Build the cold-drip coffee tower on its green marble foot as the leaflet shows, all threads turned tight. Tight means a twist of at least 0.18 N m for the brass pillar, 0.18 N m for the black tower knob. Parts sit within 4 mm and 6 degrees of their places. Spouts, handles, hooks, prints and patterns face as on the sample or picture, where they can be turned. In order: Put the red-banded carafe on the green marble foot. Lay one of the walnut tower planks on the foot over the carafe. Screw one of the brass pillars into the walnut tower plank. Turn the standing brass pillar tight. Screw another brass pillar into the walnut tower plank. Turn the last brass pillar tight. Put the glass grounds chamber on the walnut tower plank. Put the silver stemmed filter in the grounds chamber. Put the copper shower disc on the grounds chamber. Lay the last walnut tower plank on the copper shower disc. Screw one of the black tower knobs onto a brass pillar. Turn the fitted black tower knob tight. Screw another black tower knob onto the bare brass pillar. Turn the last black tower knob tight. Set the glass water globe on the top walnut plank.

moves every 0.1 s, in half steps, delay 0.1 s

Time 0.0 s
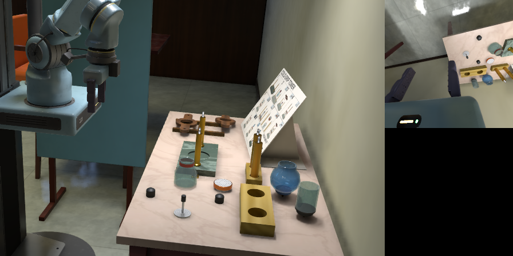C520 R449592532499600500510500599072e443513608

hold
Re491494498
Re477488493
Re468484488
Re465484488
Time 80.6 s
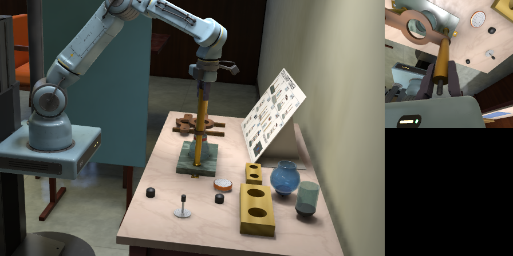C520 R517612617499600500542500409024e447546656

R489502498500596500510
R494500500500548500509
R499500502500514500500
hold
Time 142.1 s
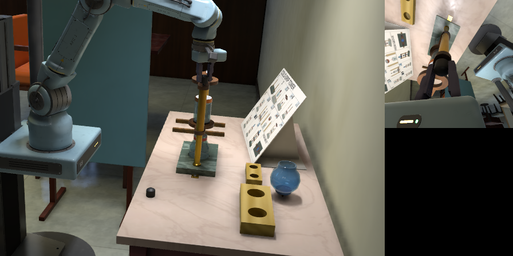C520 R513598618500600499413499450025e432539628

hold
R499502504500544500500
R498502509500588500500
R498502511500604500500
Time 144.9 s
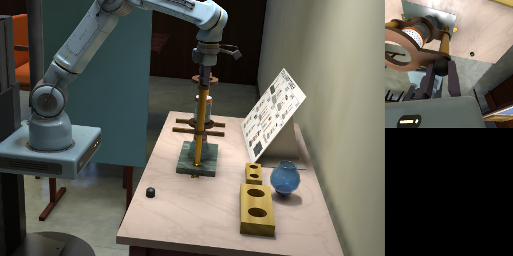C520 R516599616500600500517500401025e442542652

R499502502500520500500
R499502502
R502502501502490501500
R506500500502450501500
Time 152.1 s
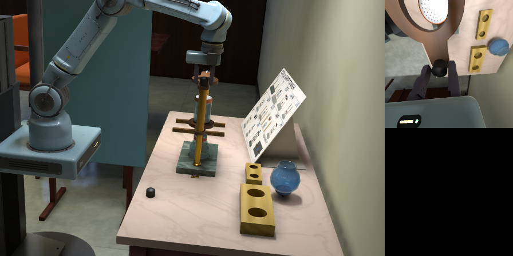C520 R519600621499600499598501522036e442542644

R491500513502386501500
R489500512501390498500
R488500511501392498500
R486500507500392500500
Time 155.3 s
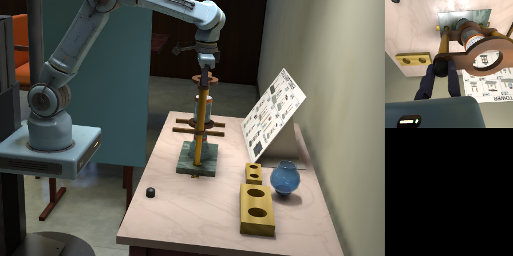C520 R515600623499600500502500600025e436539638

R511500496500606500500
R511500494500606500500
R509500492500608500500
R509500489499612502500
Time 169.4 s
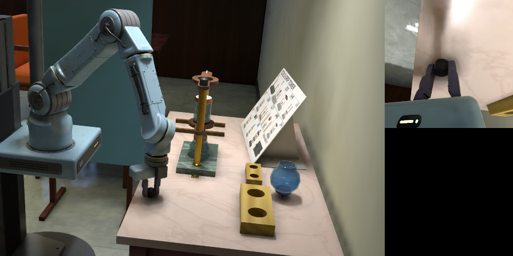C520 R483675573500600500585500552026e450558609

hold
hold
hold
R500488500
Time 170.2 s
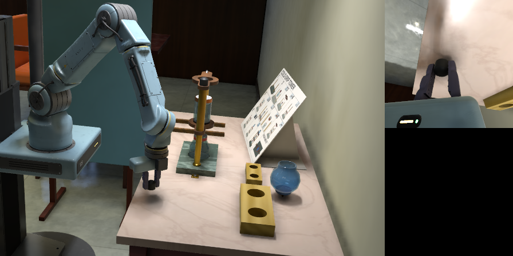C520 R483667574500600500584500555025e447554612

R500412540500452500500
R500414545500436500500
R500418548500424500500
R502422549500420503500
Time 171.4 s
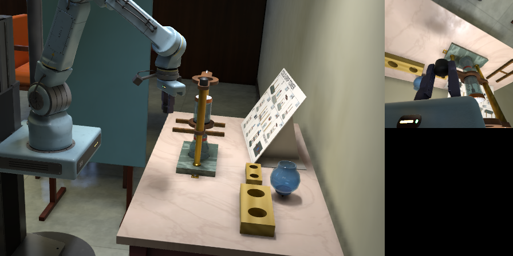C520 R487617607500600499440500580025e418532632

R520438562502418501500
R523442562501418498500
R524442566501418498500
R527444566500418500500
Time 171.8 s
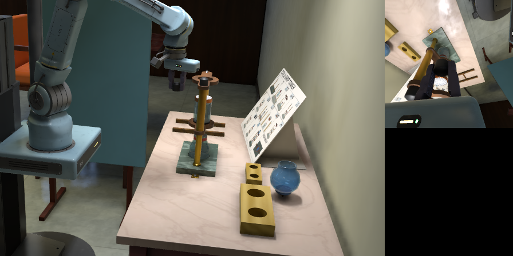C520 R492604620500600500405500531025e415531635

R531448567500418500500
R534454567500418500500
R537456570500418500500
R542462571500422500500
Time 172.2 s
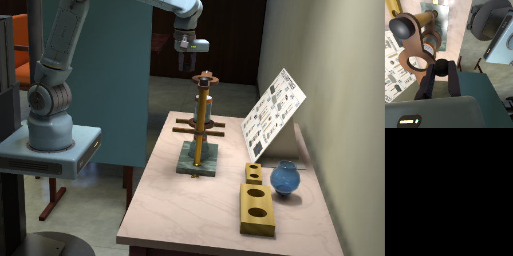C520 R499593635500600500405500470025e417531637

R547466573500422500500
R555474577500432500500e562526496
R557486574500448500500
R554504563502466501500
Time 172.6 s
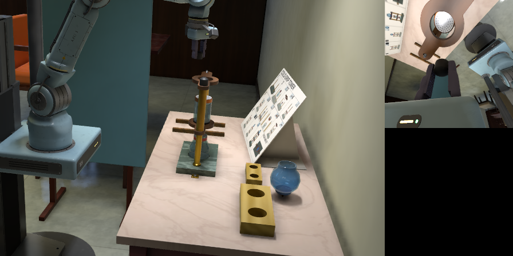C520 R510586651500600499434500425025e428535637

R541522544500484500500
R523528523501494498500
R508528507
R500522500
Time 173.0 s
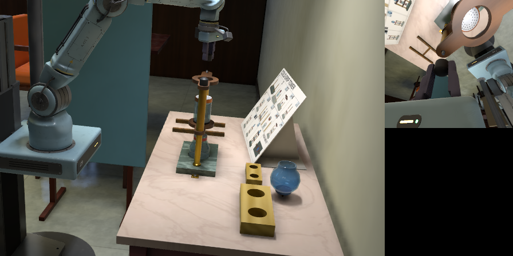C520 R518590659500600500443500418025e439541639

R500514500
R500508500
R500506500
R500504500
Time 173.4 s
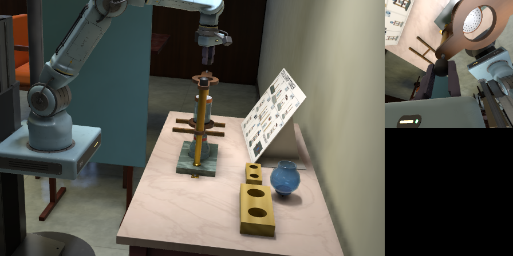C520 R518593659500600500443500418025e439541638

hold
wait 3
R500510500499500502500
R500520500
R500524500499500502500
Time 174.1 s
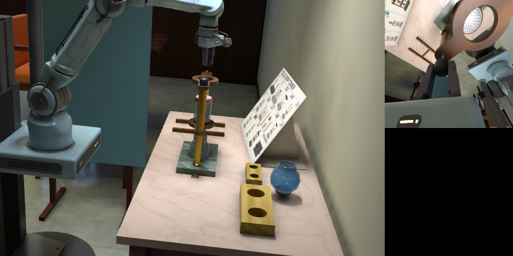C520 R518595659500600500443500418025e439541638

R500518500
R502514501
R500514500
hold
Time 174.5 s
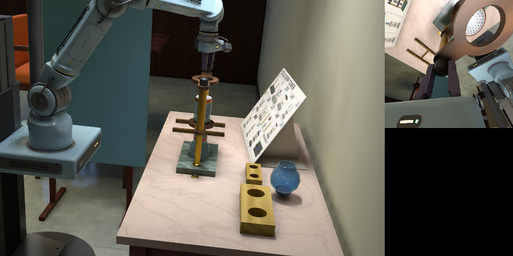C520 R518599659499600499443499418025e440541638

hold
R497502503500542500500
R495502506500584500500
R495502509500600500500
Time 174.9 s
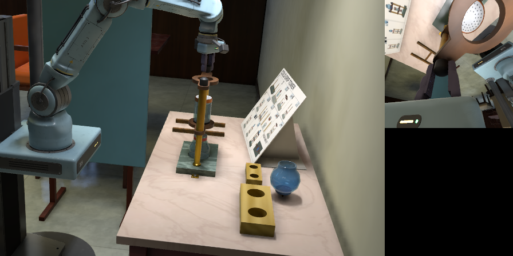C520 R517599660499600500427499432025e439541638

R496502510500602500500
R498502511499602502500
R501502511499604502500
R501502511500604500500
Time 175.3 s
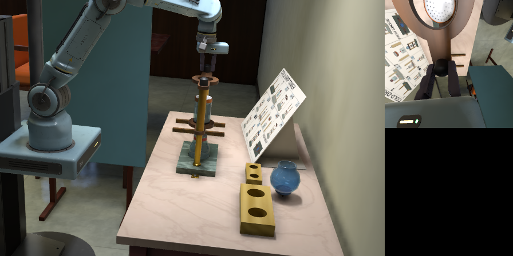C520 R516599662499600500400499501025e438540643

R504502511500604500500
R505502510499604502500
R508502509499602502500
R509504508499604502500
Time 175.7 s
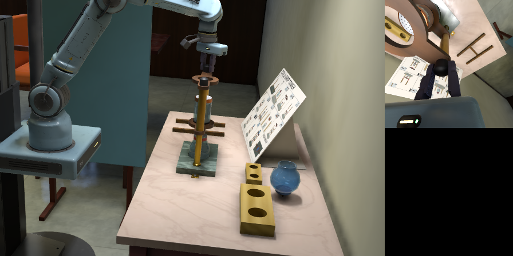C520 R517599664499600500429500571025e438540647

R512502505500604500500
R511504502500606500500
R513504501500608500500
R511504499499608502500
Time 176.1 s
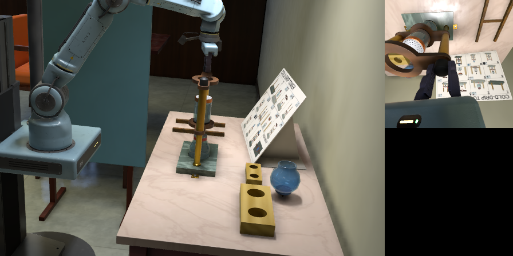C520 R520599665500600499511501599025e440541653

R511504496500606500500
R511504494500608500500
R509504492499610502500
R506504490500606500500
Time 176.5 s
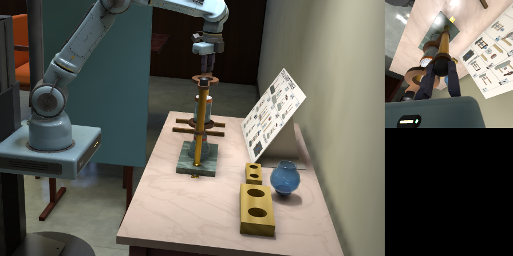C520 R522599664499600499573501569025e441542655

R504504490500608500500
R502504489500610500500
R499504489500608500500
R498504490500606500500
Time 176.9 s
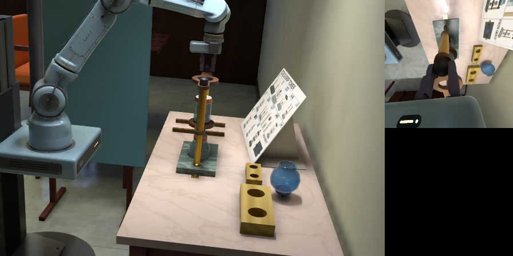C520 R523599661500600499599500485025e441542660

R495504490500608500500
R494504492500608500500
R492504493500606500500
R493504496500582500510
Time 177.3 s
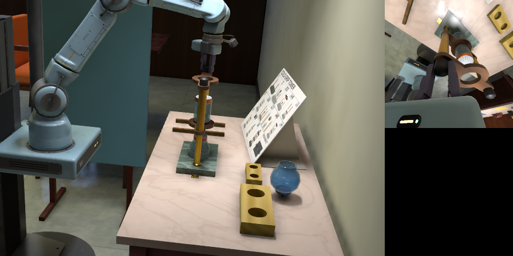C520 R521599659499600499558500419025e440542664

R496504499500542500500
hold
hold
R503500503502474501500
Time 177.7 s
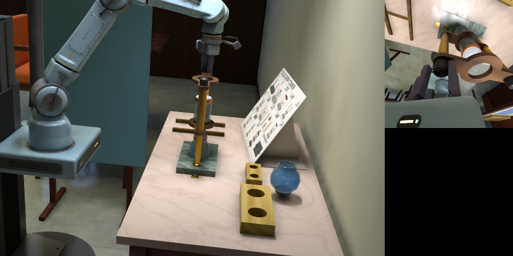C520 R521600659500600499542499409036e440542665

R510500504502432501500
R513500506500402500500
R512500508500394500500
R506500511500390500500
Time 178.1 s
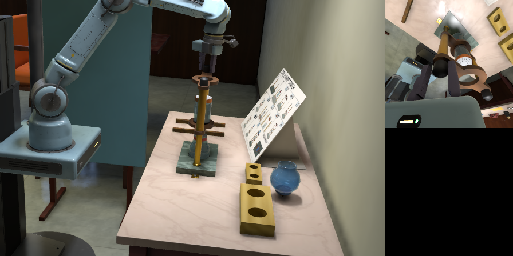C520 R523600660499600499582500443036e441543662

R504500514500390500500
R500498516500386500500
R498500517500386500500
R495500514502388501500
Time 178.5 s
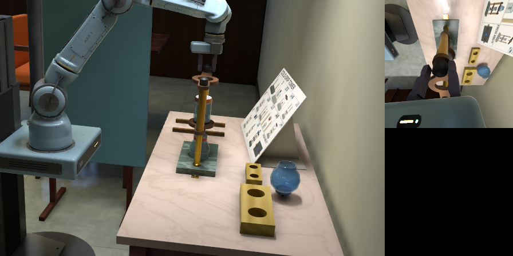C520 R523600663499600499595501532036e442543658

R491500513502390501500
R489500509500392500500
R486500509500392500500
R486500507500394500500
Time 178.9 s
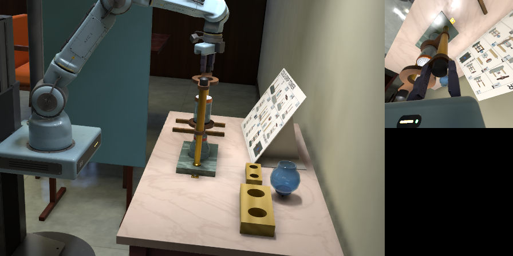C520 R522600665499600499549501587036e442542655

R486500501500394500500
R486500498500394500500
R484500497500394500500
R486500495500394500500
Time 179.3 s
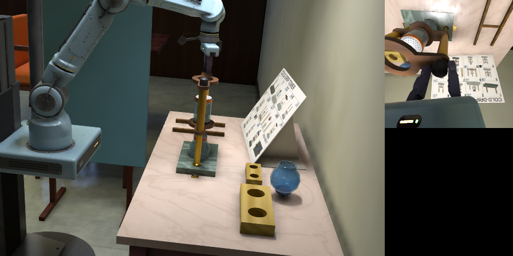C520 R518600666499600499462500593036e439540651

R488498492500396500500
R491500489502396501500
R492500488502396501500e497498470
R495500485501398498500
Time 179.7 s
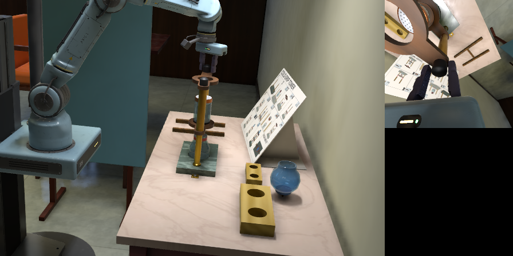C520 R516600664499600499412499548036e438539648

R498500485501398498500
R502500486500396500500
R508502488500398500500
R509500489502410501464
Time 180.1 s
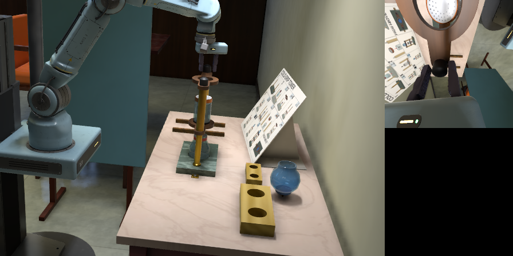C520 R516600661499600499407499464036e438540641

R505500494500444500500
hold
hold
hold
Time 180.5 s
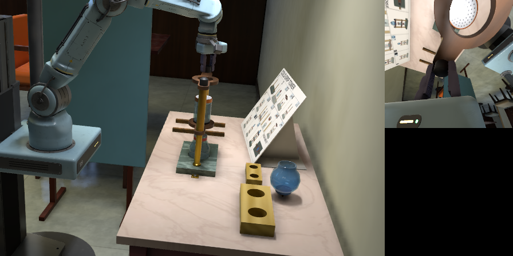C520 R517600660500600499418499442026e439540639

hold
hold
hold
R495500506502544501500
R494502510500586500500
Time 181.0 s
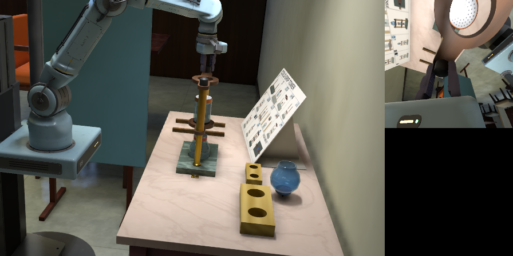C520 R517600660500600499418499442025e439540639

R495502512500602500500
R498502514500604500500
R501502514500604500500
R502502513500604500500
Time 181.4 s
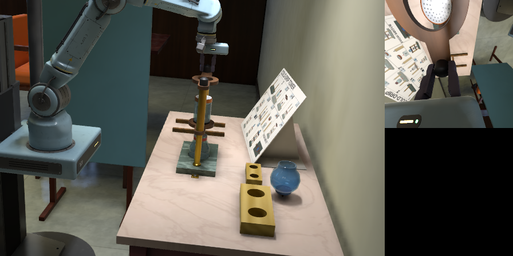C520 R516600662499600499400499508025e438539644

R505502512500604500500
R508502512500606500500
R509502511500604500500
R512502508500604500500
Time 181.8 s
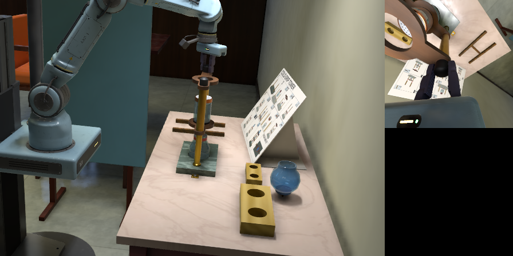C520 R517600664499600499434500575025e438540648

R513502506500606500500
R513502503500608500500
R514502499500610500500
R514502496500608500500
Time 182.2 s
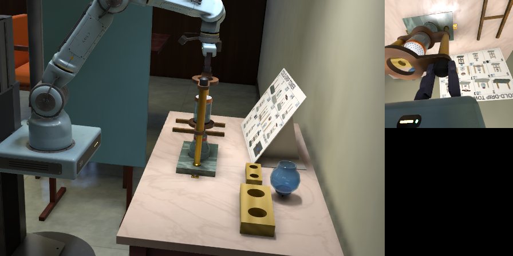C520 R520600665499600500517500599025e440541653

R512502495499610502500
R512502492499608502500
R509502489499610502500
R508502488500610500500
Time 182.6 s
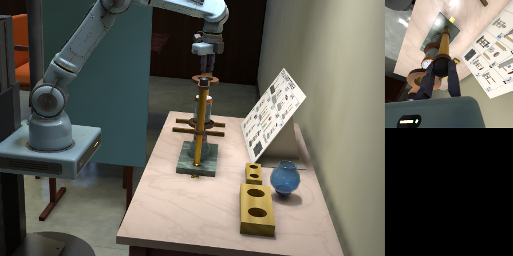C520 R522600664499600500577501564025e441542656

R505502488499610502500
R502502486499610502500
R499502486500610500500
R496502486499610502500
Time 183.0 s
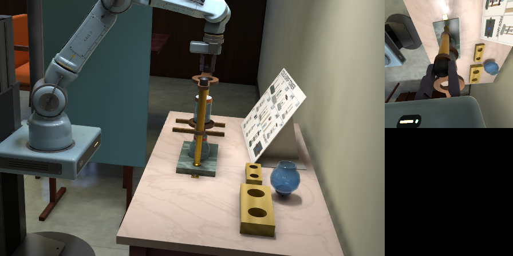C520 R523600662499600500599501488025e442542660

R494502489499608502500
R491502489500608500500
R491502492500586500510
R495502496500546500500
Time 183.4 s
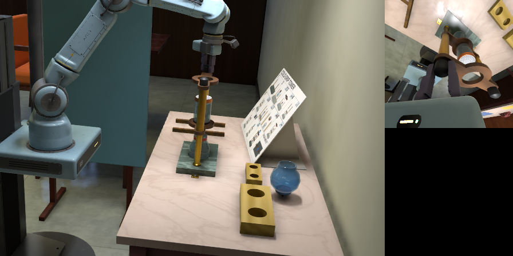C520 R522600659499600500560500420025e441542664

R497500500500512500500
R500500500
R503500500500480500500
R509500502500438500500
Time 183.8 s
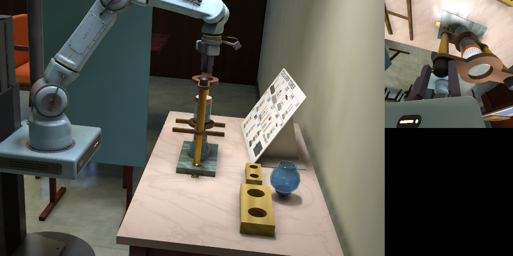C520 R521600659499600499544500410035e440542664

R513500503500406500500
R512498508500394500500
R508498512502390501500
R504500517502390501500
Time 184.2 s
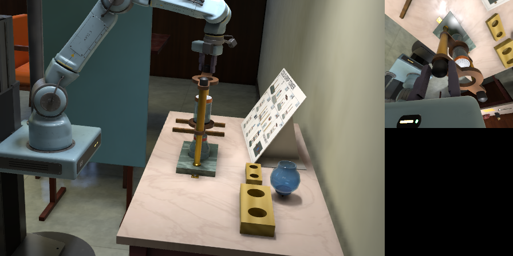C520 R523600660499600500591500459035e442543660

R501500517500388500500
R497500516500388500500
R495500514500388500500
R492500512500392500500
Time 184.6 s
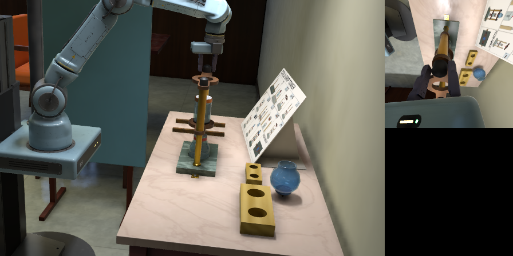C520 R523600663499600500595501531035e443543658

R488500511500392500500
R486500509500390500500
R486500507500392500500
R485500502500392500500
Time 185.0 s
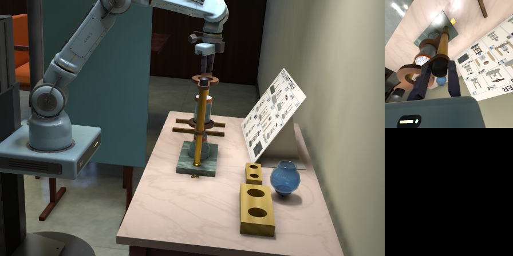C520 R521600666499600499543501590035e441542655

R484498500500392500500
R484500497502392501500
R487500494502394501500e492494472
R487500491500394500500e492496472
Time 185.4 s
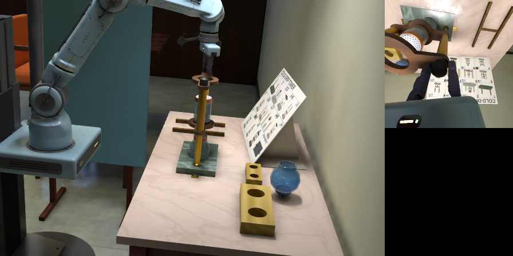C520 R518600666499600499455500589035e439540649

R491500489501398498500
R492500488501398498500
R495500485500396500500
R496500486500398500500
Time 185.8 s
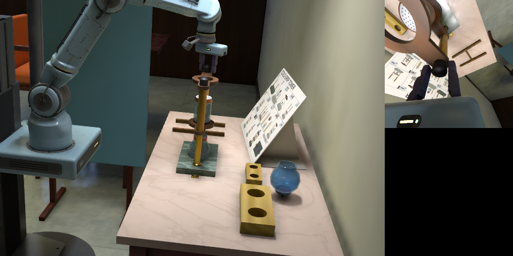C520 R516600664499600500409500541035e437539645

R502500486500398500500
R506500487500398500500
R511500491502406501464
R507500495502440501500
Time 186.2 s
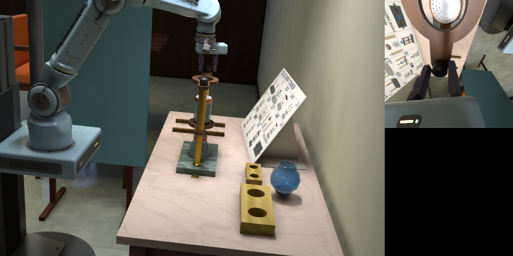C520 R516600661499600499406499466035e438540641

R501502498500480500500
hold
hold
hold
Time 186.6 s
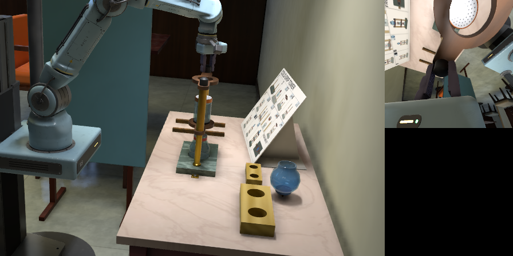C520 R517600660499600499418499442026e439541639

hold
hold
R496502505500544500500
R495502509500586500500
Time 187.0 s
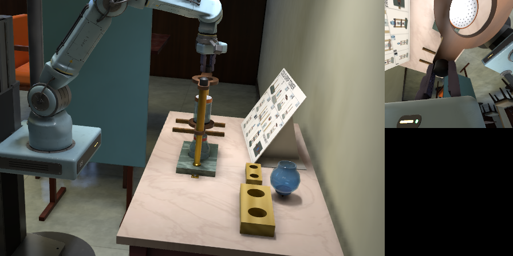C520 R517600660499600499417499445025e439540640

R495502512500604500500
R498502511500604500500
R499502513500604500500
R502502513500604500500
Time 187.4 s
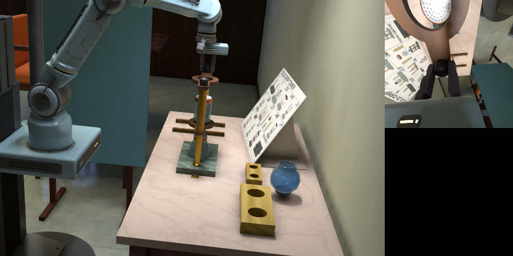C520 R516600662499600500400499507025e438540643

R505502512500604500500
R506502511500606500500
R509502508499606502500
R510502506499606502500
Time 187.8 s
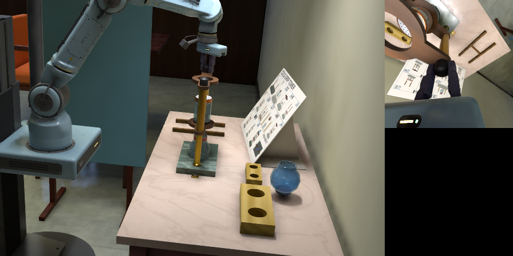C520 R518600664499600500442500581025e439540649

R512502505500608500500
R513502503500610500500
R513502501499608502500
R513502498499610502500
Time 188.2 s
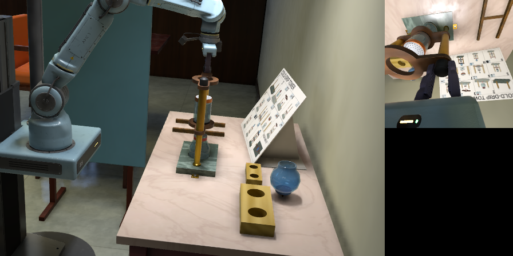C520 R520600665499600500518500598025e440541653

R512502495499606502500
R511502494499608502500
R508502491497608500500
R506502490499608502500
